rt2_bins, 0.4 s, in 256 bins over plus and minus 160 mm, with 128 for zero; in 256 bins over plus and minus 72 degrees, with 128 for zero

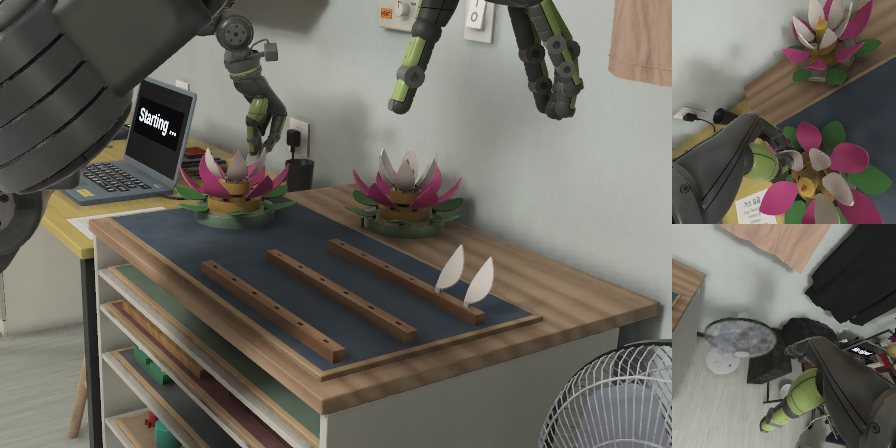R 422 -379 387, 0 -1 -100, 100 0 0, 96, tips 15 -12 123, 21 106 124, 4 106 125, -13 107 122, -28 104 102. L 338 593 130, -25 -18 -95, -83 -47 30, 0, tips 15 -40 124, 24 -52 125, 7 -52 125, -10 -43 56, -22 -42 51. Base. Camera 199 -1031 493, 17 94 -29, 99 -17 4

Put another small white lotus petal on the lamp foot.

0 128 128 128 128 128 128 0 128 128 128 128 128 128 128 128 128 128 128 128 128 128 128 128 129 123 131 123 129 255 128 128 128 128 128 128 128 128 128 128 128 128 128 128 128 128 128 128
